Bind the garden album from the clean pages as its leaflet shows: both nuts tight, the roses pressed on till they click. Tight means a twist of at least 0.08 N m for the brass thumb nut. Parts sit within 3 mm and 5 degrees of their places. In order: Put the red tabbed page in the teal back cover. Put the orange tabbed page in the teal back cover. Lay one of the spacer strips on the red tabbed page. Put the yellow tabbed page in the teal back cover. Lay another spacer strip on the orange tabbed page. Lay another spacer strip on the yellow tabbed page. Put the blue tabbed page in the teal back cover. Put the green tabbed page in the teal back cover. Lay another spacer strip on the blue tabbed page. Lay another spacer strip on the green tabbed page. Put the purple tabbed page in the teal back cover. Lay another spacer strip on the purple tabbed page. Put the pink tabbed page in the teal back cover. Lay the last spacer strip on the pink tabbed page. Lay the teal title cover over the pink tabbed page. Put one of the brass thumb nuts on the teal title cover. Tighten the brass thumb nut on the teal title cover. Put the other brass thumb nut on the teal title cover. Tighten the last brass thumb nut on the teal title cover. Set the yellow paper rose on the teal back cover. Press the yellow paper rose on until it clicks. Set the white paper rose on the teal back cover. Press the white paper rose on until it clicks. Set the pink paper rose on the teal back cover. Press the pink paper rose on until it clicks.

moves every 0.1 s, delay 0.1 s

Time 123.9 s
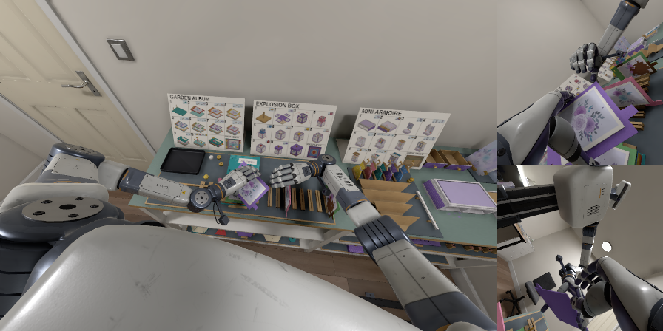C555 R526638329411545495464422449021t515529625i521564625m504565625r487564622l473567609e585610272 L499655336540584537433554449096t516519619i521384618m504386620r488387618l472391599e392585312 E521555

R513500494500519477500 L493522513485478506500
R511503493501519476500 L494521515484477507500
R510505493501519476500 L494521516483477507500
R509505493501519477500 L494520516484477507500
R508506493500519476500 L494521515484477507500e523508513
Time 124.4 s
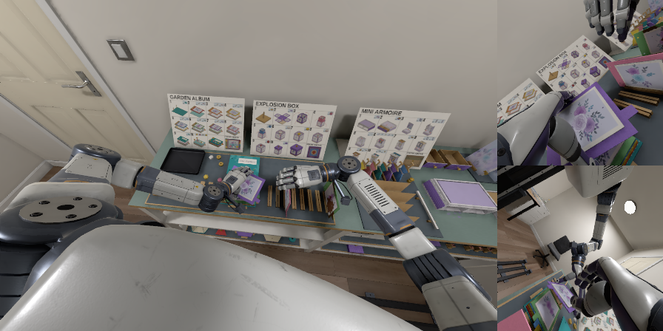C555 R534640327439576520422447466021t515529625i521564625m504565625r487565621l473567609e607609253 L494666343519595524454530416096t515518619i521384618m504386620r488387618l472391599e400590316 E521555

R508506493500519476500 L495520515486479506500
R508507494501519476500 L495518514488483505500
R509507494501519477500 L495515511491488504500t498498501r500503501
R508507494501517479500 L496511508494492503500
R508506495501514484500
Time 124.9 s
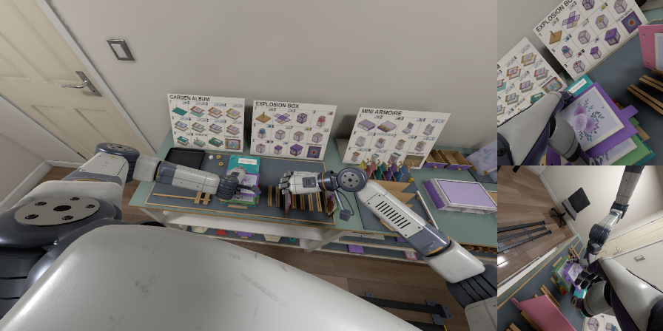C555 R540644324486593534401486497021t515529625i521564625m504565625r487565621l473567609e618600246 L491676349504600505483505402096t515518619i521384618m504386620r488387618l472391599e409594321 E521555

R506505496500509489500
R504503498500504495500
hold
hold
hold
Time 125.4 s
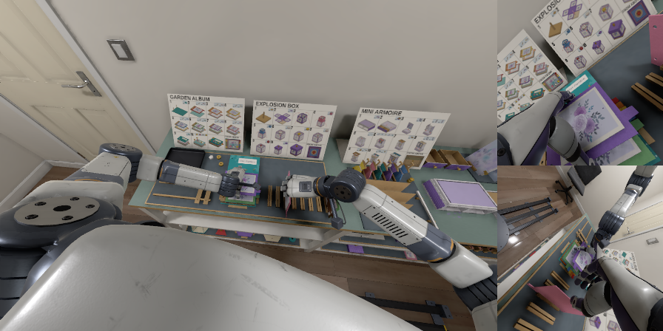C555 R543646323506593535401502511021t515529625i521564625m504565625r487565621l473567609e619599246 L491677350503600503487503401096t514519619i521384618m504386620r488387618l472391599e410594321 E521555

R500504500t500505499i500498500m500499500r500497500l500497500 L499502494
R500509500t501516495i500492498m500496499 L498504487
R500515500t501507498i500497499m500498499 L497504484t500496501i499503501r500502501
R500518500t502515495i499492498m500496499 L497503486500499500500
R500516499t500498501i500500501m500500501 L498504492
R500512499t501507497i500495498m500497499 L499505497
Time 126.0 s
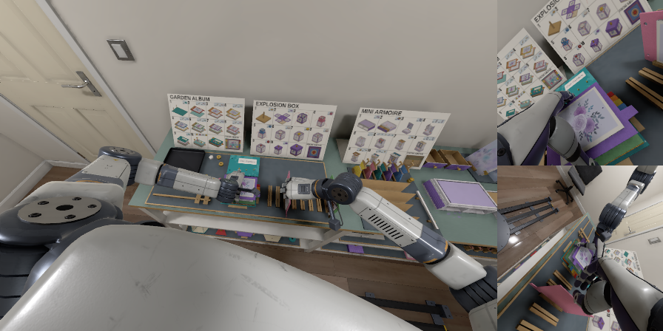C555 R544652323506593535401502511004t516541621i521558624m504561624r487562621l473564609e618601245 L490679344503600503487503401096t515518619i521384618m504386620r488387618l472391599e409596320 E521555

R500507500t499488504i500504501m500501501 L500505500
L500506500
Ri500505502 L500507500
L500507500e503501502
L500504500
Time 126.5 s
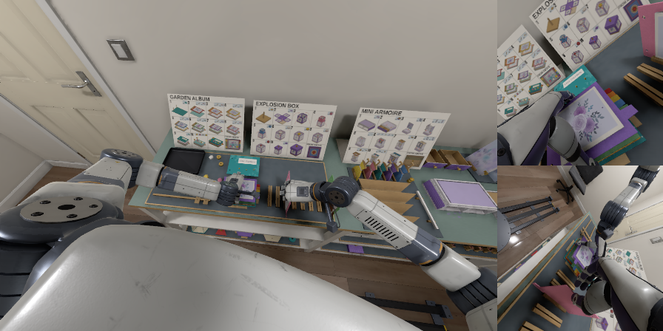C555 R543655323506593535401502511013t515533624i521561625m504561625r487562621l473564609e618602244 L489682344503600502487503401096t515518619i520384617m504386620r488387618l472391599e410597319 E521555

hold
hold
hold
L500506500
L500511500t499499500i501502501
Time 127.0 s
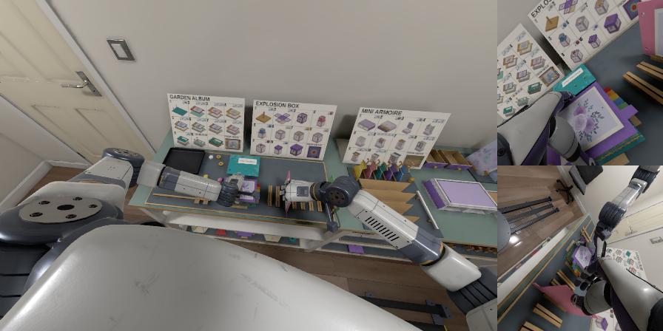C555 R544655323506593535401502511015t515532625i521561626m504562625r487562621l473564609e618602244 L489683344503600502487503401096t515518619i520384617m504386620r488387618l472391599e410597319 E521555

L500509500t500502499i501500500m500499499r500501501
Lt498501500r500501500
Lt500500501m500500501r500501500
L500500499t500499500i499499499m500499500r500499499l500499499
Lt502501499i499497498m500497498r500497498l500497497
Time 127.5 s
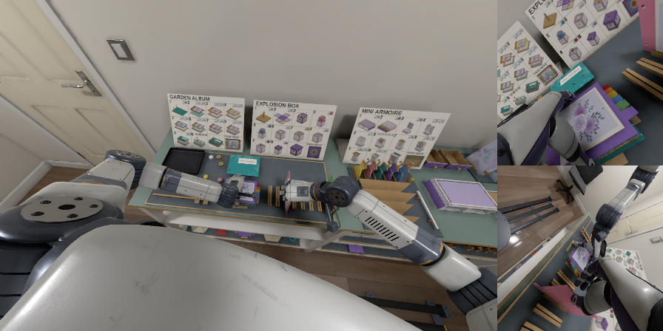C555 R544655323506593535401502511015t515532625i521561626m504562625r487562621l473564609e618602244 L489686344503600502487503401096t514521619i521383617m504385620r488386617l472391599e411598319 E521555

Lt502504497i499495496m500495495r500495497l500495496
Lt501504498m500496497r500496497
Lt497505497i500499500m500497498r500495496l500493494
Lt499504498
L500498501t500503498i501501501
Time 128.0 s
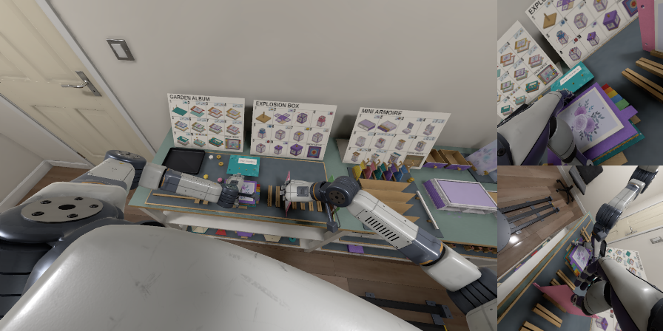C555 R544655323506593535401502511015t515532625i521561626m504562625r487562621l473564609e618602244 L489686343503600502487503401096t514525615i520379614m504379616r488379613l472383593e411599319 E521555

L500487501i501500500m500499500l500499499
L498475500500500501500t500501499
L487465500500499503500
L472464501499497505500e476474501
L456476503499496506500e470471496
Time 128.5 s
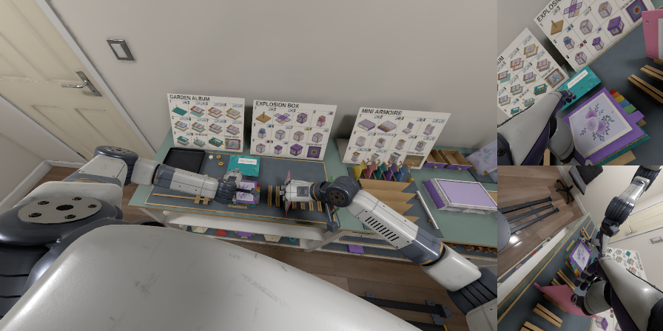C555 R543655323506593535401502511015t515532625i521561626m504562625r487562621l473564609e617602244 L486675344500600503488503401096t515528614i521379615m504378616r488378612l471381591e407595319 E521555

L445492502499496506500e467473489
L439502502499496507500
L439506502499496507500
L442514501499496507500
L446522500499496506500
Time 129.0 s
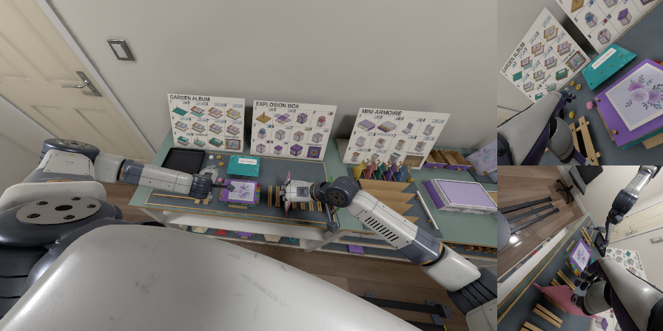C555 R544655323506593535401502511015t515532625i521561626m504562625r487562621l473564609e618602244 L457673345489599501495500400096t515528614i521379615m504378616r488378612l471381591e391582314 E521555

L456523499499497505500
L468517499500498503500
L483509499
L494503500
hold
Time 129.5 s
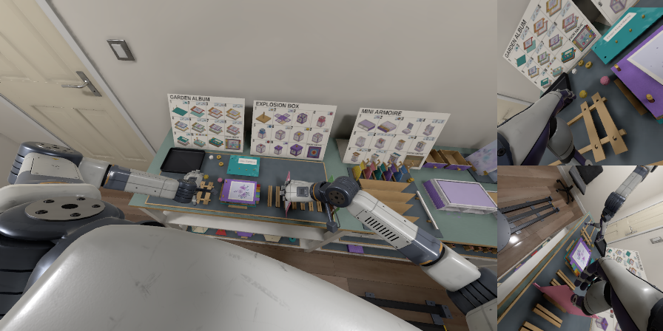C555 R544655323506593535401502511015t515532625i521561626m504562625r487562621l473564609e618602244 L439681344483599499499499400096t515528614i521379615m504378616r488378612l471381591e385579308 E521555

hold
hold
R500507501 L500506500t500496503i500503503m500504503r500503503l500503503e504503504
R500514501500501499500 L500512500501500500500t500497502i500502501m500501501e506506505
R500519501 L500515500t500497502i500503502m500503502
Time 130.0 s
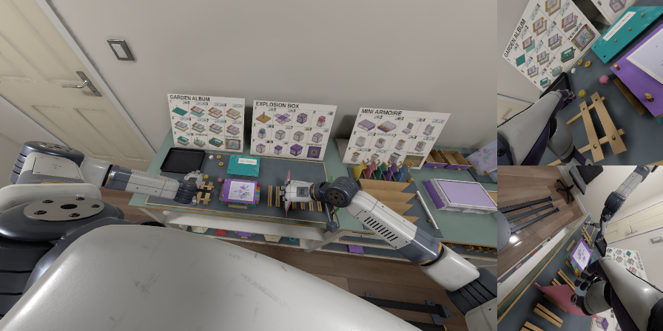C555 R544657323506593535401503511015t515532625i521561626m504562625r487562621l473564609e617602245 L440682344483599499499499400096t515526615i521380616m504380617r488379613l472383592e386579309 E521555

R501519501 L499514500i500503501m500501500
R500517500 L500512500i500501501m500502501
R500512499 L500508500t500499500i500501501
R499506500 L500504500t501500500i500499500
R500502500 Lt500501500
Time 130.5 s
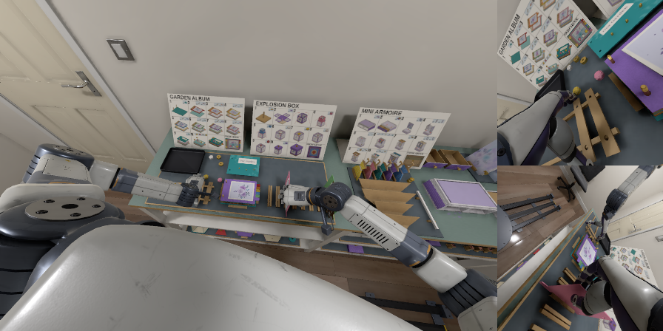C555 R544665323507593535401503511015t515532625i521561626m504562625r487562621l473564609e615605244 L439688344483598500499500400096t515523616i521383617m504382618r488381615l472384594e388582309 E521555

Lt500501500
Rt500506500i500494500m500495500r500496500l500496500 Lt500498501i500507504m500505503r500506504l500505504
Lt500495503
Rt500506500i500494500m500495500r500495500l500496500 Li500506504m500505503r500506504l500505504
Rt500506500i500494500m500495500r500495500l500496500 Lt500498501i500501500m500499499r500506503l500505504
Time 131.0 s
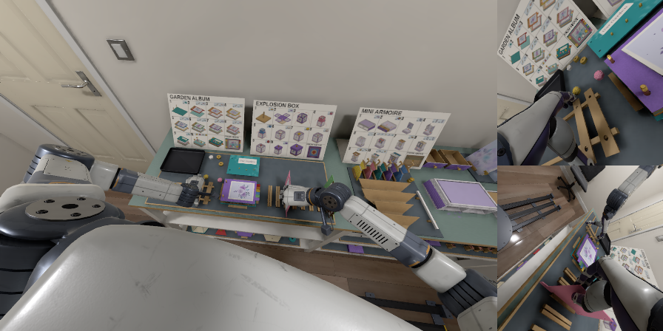C555 R544665323507593535401503511005t515537625i521556626m504557625r487558621l472560609e615605244 L439688344483599500499500400096t515522618i521387620m504387621r488386618l472389597e388583309 E521555

Rt500504500i500497500m500495500r500495500l500496500 Li500503501m500499499
Rt500504499i500497499m500499500r500492500l500493500 Lt501499500
R500499501t502521491i499489495m500496497r500494500l500493500 L500499500t500496501i500505502m500502501r500503501l500503502
R500495500t504536481i499481491m501492495r501496498 L500495500t500497501
R500489500t507546471i498476487m501489493r502492496 L500491500
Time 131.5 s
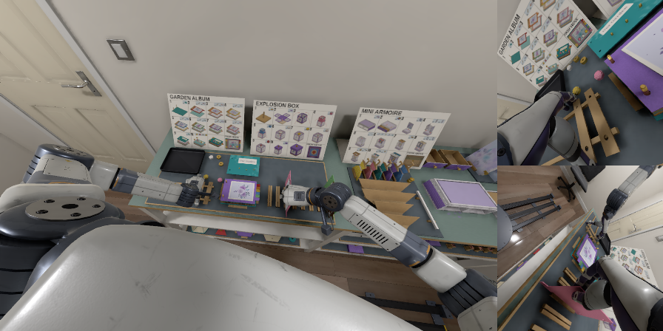C555 R544664323507593535401503511000t515538625i520553626m504554625r487553623l472552609e615605244 L439688344483599500499500400096t515521618i521387620m504387621r488392621l472394602e388583309 E521555

R500479500t507544472m501489494 L501483500
R500468500t507543473r501492496 L505477500
R500457500i498475487 L520475502
R500450500t504541474i498472485r501497499 L537477503501500500500
R500449500 L551486504e526517519
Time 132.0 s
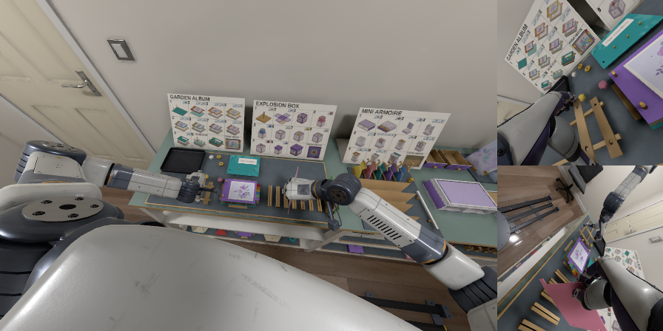C554 R544649323507593536401503511000t517542624i522555626m505554625r487549620l472550609e618601245 L445678345483599501499501400096t515521618i521387620m504388621r488393621l472395602e387579310 E521555

R501454500 L554495504e534523522
R501465501 L546500503e532521518
R500476501 L533500502501500500500e524516512
R499487500 L517500501
R499495499
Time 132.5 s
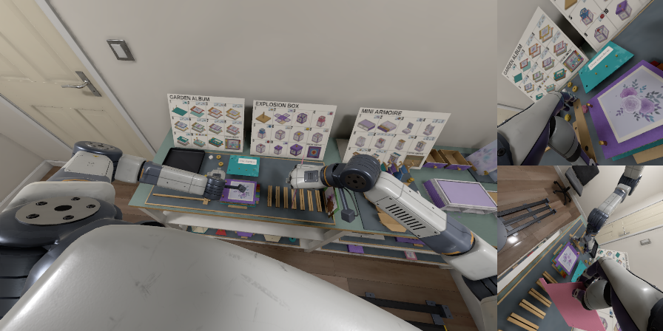C555 R544630323507593535401503511000t517542624i521556626m505554625r488549621l472550609e621594249 L467676346483599502499502400096t515521618i521387620m504388621r488393621l472395602e400588318 E521555

L500500500
hold
Rt503540475 L501500500
L507502500500501499500
L512504499499501498500
L509505499
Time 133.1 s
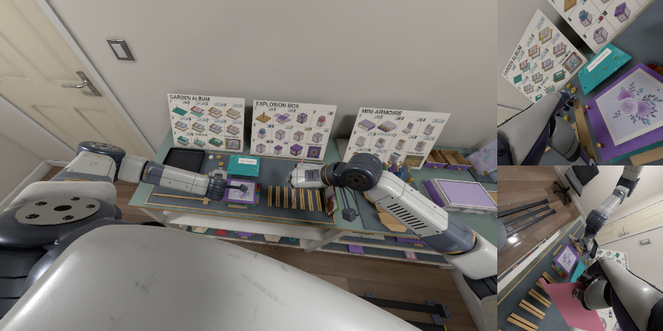C555 R544630323507593535401503511000t517542624i521555626m505554625r488549621l472550609e622594249 L468676346483599502499502400096t515521618i521387620m504388621r488393621l472395602e402590319 E521555

L503505500500500499500
L500505500
L500505500
L500505500
L500505500
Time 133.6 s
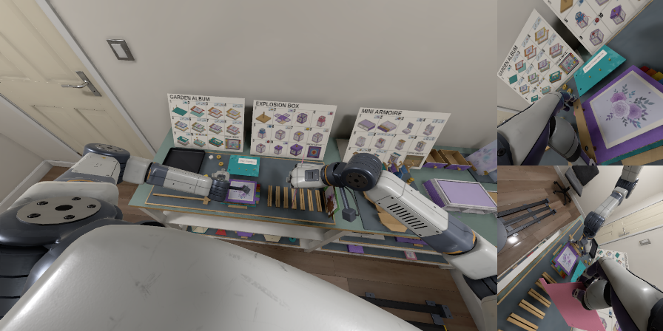C555 R544630323507593535401503511000t517542624i521555626m505554625r488549621l472550609e622594249 L471678346485599502499502400096t515521618i521387620m504388621r488393621l472395602e404592319 E521555

Rt502540475i498471485
hold
hold
R496499499500497504500 L500506500
R492498498500493509500 L500511500
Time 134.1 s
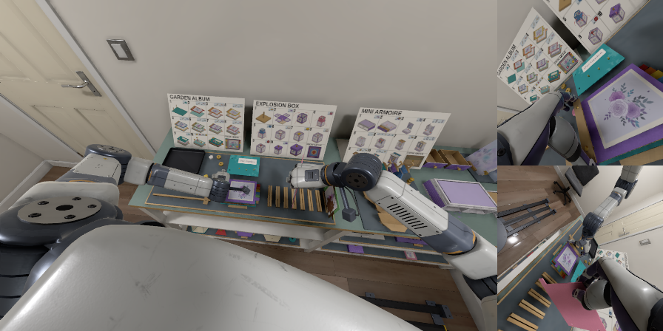C555 R544630323507593535401503511000t517542624i521555626m505554625r488549621l472550609e622594249 L471680346485599502499501400096t515521618i521387620m504388621r488393621l472395602e404592318 E521555

R490499497500490513500 L500510500
R491500497499488515500 Lt500499500i500504501
R493501498500487517500 Li500501500
R494501500500487517500t501540476 L500498499t500501499i500498499m500499499r500499500l500499499
R495503501500487517500 L500486499t500503499i500496498m500496498r500496499l500496497
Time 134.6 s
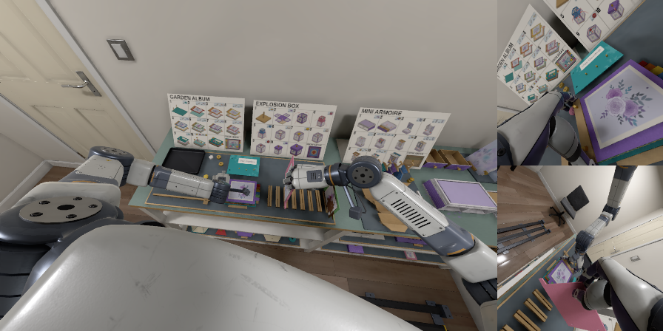C555 R538629322480592534402481494000t517542624i521555626m505554625r488549621l472550609e621596246 L471683346485599502499502400096t515521618i521387620m504388621r488393621l472395602e405594318 E521555

R495504503500486517500 L500473500501502500500t504506497i500494496m500494496r500493497l500493495
R496506503500486517500 L501459499506510497500t499507495i500491493m500492494r500486491l500488491e480477499
R495507504500487517500 L503451496511519494500t498505496i500494495m500493496e471470494
R494508505500487517500 L506453493514523492500t498502498i500497498r500492494e470472489
R492509506500487517500 L510459491514524491500l499495495
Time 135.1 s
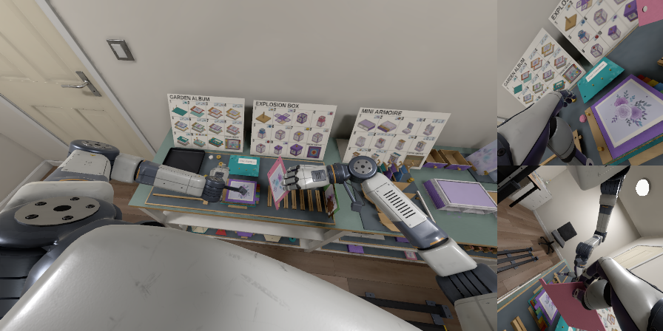C555 R535631323446581525416453472000t517542624i521556626m505554625r488549621l472550609e614605248 L471668346490599511485510402096t515529613i521378613m504379615r488380614l472386595e397586317 E521555

R491511507499486516500 L515466489514525491500l499496496
R490512508499487516500 L518471488515525492500r500499499
R488512508500487516500 L522476486515525492500
R486513508500487516500 L526478484515525491500
R482513509500487516500 L530481482514524491500
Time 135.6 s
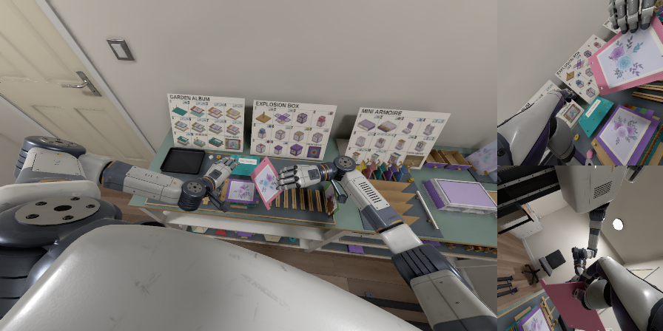C555 R529636325420560508443431455000t517542624i521556626m505554625r488549621l472550609e599612259 L480650341515592536449538423096t515529613i521377614m504377615r488377611l472382592e386577310 E521555

R479514509500487516500t500539476i497471484 L533484481514523492500e502504501
R478512508500489513500 L531487484511519493500e506505505
R480509506500491510500 L526490487508515494500
R488505503 L515494493504508497500
R495502500500498501500 L505498497502503499500
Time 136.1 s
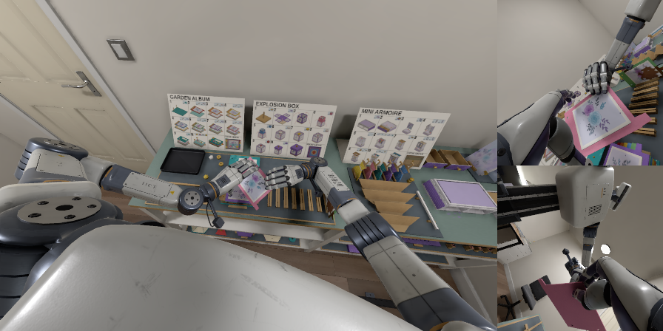C555 R519641329408537490474420447000t517542624i522555626m505554625r488549621l472550609e575609278 L497641333541579545433560456096t515529613i521377614m504377615r488376611l472382591e387579310 E521555

L501499499
hold
hold
hold
hold
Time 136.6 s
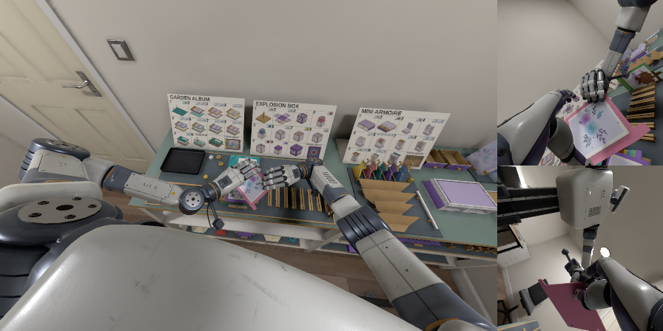C555 R517642329407536488476419446000t517542624i522555626m505554625r488550621l472550609e572608280 L498640332543578545432561459096t515529613i521377614m504377615r488376611l472382591e387579311 E521555

L500500501
hold
hold
L500500500
hold
L501503502499500500500
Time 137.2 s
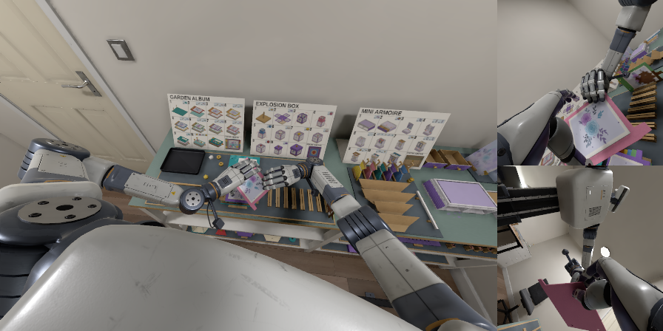C555 R517642329407536488475419446000t517542624i522555626m505554625r488550621l472550609e573608280 L498641333543578545432561459096t515529613i521377614m504377615r488376611l472382591e388579311 E521555

L503508505498501499500
Rt499539476r500496498 L505513508497501498500
L506516510496501498500
L507516510497501499500
L507514508
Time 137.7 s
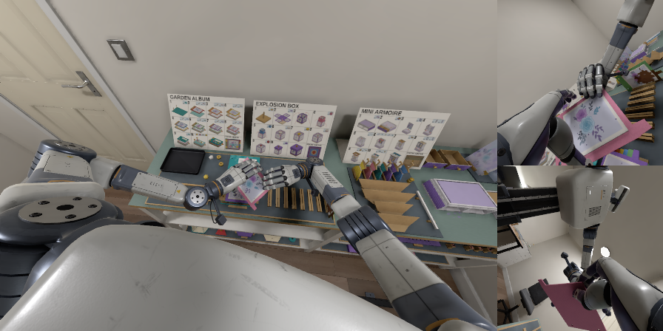C555 R517642329407536488475419446000t516542624i522555626m505554625r487549621l472550609e573608280 L500646336545579541433560457096t515529613i521377614m504377615r488376611l472382591e390581312 E521555

L505510504i500502501m500501500r500503502l500501501
L503506501t500496502i500504502m500502501
L502503500i500505503m500504503r500505503l500503503
Lt500496503m500504503
L501500499t500499501i500501501m500501500r500505504l500504503
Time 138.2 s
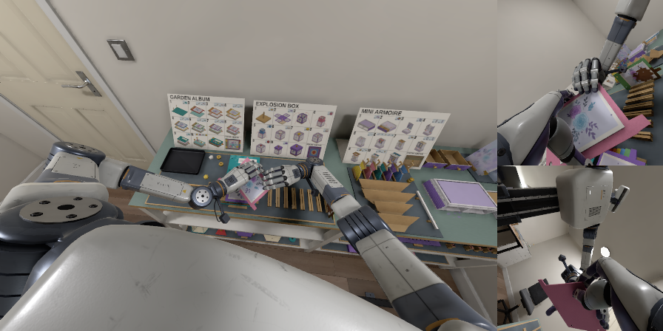C555 R517642329407536488475419446000t516542624i522555626m505554625r487549621l472550609e573608280 L502650338545579541433560457096t515525615i521381616m504380617r488381613l472384594e393585313 E521555

Lt500496502i500502501
L501500498
Lt500496502i500503502m500501501r500502501l500501501
Lr500502501
Rt499539477i497470484m500488494r501496498 L501500499t501497501i500503502m500502502l500502502
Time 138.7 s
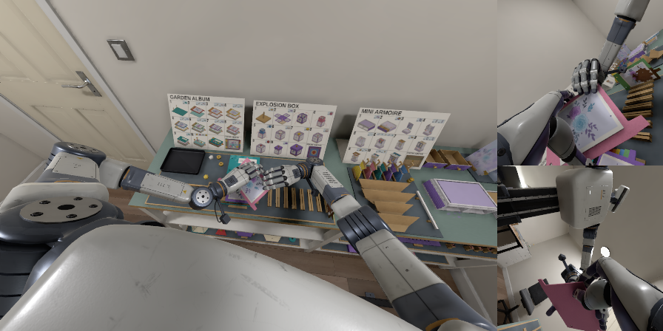C555 R517642329407536488475419446000t516542624i522555626m505554625r487549621l472550609e573608280 L503650337545579541433560457096t514522617i521382617m504381617r488385617l472388596e393585313 E521555

Lt501497501i500505502m500503501r500502502l500502502
L501501499t501495502i500506503m500503502r500503502l500503502
Lt501494502m500503501
Lt501494502m500502501r500503501
Lt500494503i501505503m500502501l500501501
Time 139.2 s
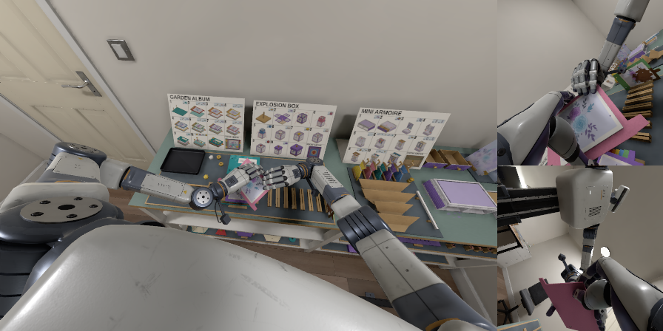C555 R518642329408536488475419446000t516541624i521555626m503553625r488548621l472550609e573608280 L503650337545579541433560457096t515519618i520384618m504385619r487387619l472392599e393585313 E521555

Lt500496502i501506503r500503501
hold
R499499500500500500500t498521491i499484493m501494497r500499500 Lt501495502
Rt500501500i500499500m500499500r500501500
Rt500498500i500502500m500502500r500502500l500502500
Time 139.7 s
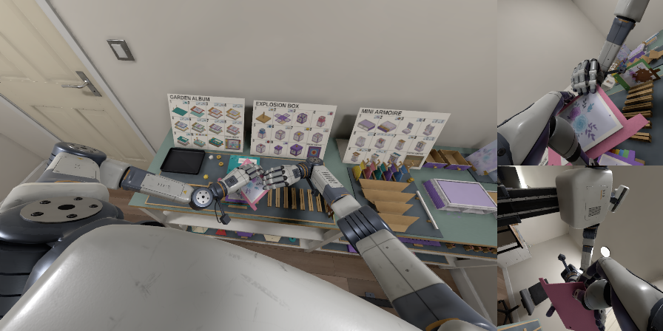C555 R518642329408536488475419447000t517541624i521556626m503553625r488548621l472550609e573608280 L503650337545579540433560457096t515519619i520384618m504387620r487387619l472392600e393585313 E521555

R500499500t499497500i500504500m500504500r500505500l500505500
R499499499t498490499i500511500m500511500r500508500l500513500
Rt498489499i500509499r500513501
R506497500t498490499i500504499m501506500 L497502499t498496501
R519492502t499496500r500507501l500505500 L493507498
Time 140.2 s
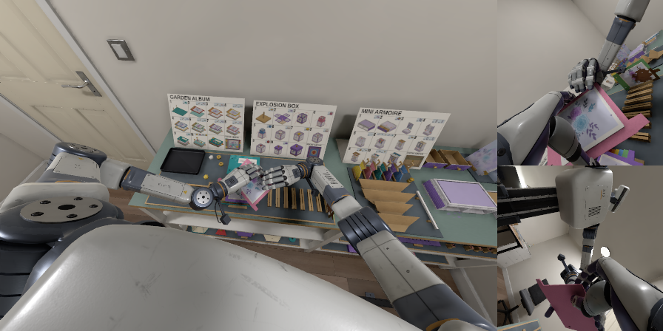C555 R517641329408536488475419446021t516529624i521566626m503564626r488560621l472563609e573609279 L503650337545579540433560457096t516519619i521384618m504387620r487388619l472392600e393585313 E521555

R531490502500503496500t500501501l500504500 L489513498498497501500
R538490499500508490500i500499500e549503474 L490516501494493502500e502502501
R540491494500512485500 L492516504491489503500
R540493490500515481500t500501500 L493517508489485505500
R539496488501518479500 L493520511486481506500
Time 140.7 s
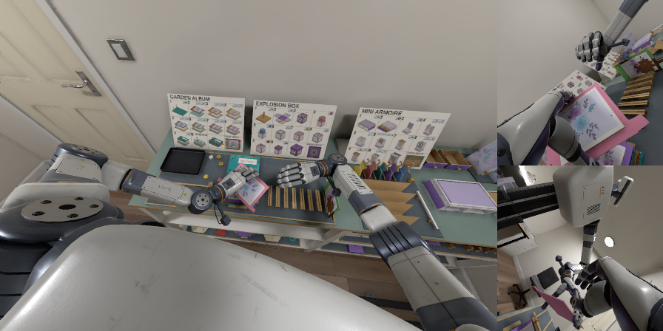C555 R534637328414551499456425450021t515529625i521565625m504564625r488564622l472567609e591609270 L498657337538584538437554444096t515518619i521384618m504387620r487387619l472392600e393586313 E521555

R537497488501519477500 L493521514484478507500
R535498488500519477500e547482455 L494520515483477508500
R534498489500519477500 L495519515483477508500
R534499489501519477500t500497500i500503500m500503500r500504500l500503500 L495520515483478507500t498497501r501504501e522506514
R534499489501519476500t500485500i500515500m500515500r500512500l500513500 L494520515484479507500
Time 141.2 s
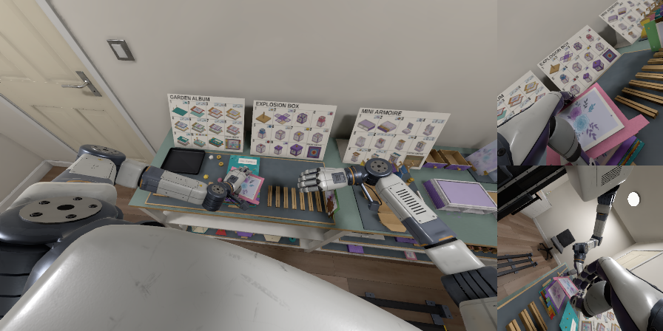C555 R554637323446581524416453472021t515529625i521565625m504564625r488565622l472567609e616603246 L494669344515597521461525411096t515518619i521384618m504387620r487387619l472392600e401591317 E521555

R534499489500518476500t500481500i500519500m500517500r500517500l499519500 L494519516486481506500
R536499489500518476500m500515500r500516500l501515500 L494517514489485505500
R538500489501518477500l501507500 L495514511492489504500
R535501490501515481500 L497508506495494502500
R530501491501511486500r500501500
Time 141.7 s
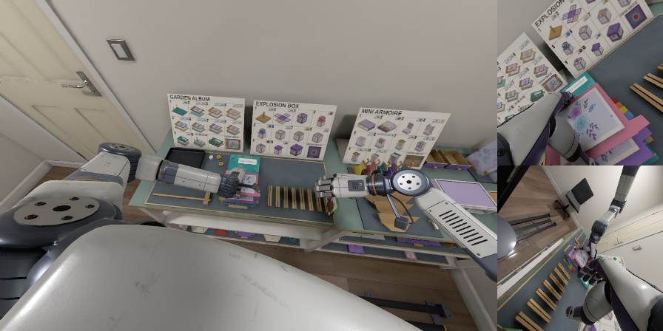C555 R575637318494593535400493503059t515510625i521584625m504584625r488585622l472587609e630589230 L491677350503600503486503401096t515519619i521384619m504387620r488388619l472392600e410594321 E521555

R519500495500507492500
hold
R500500500
hold
hold
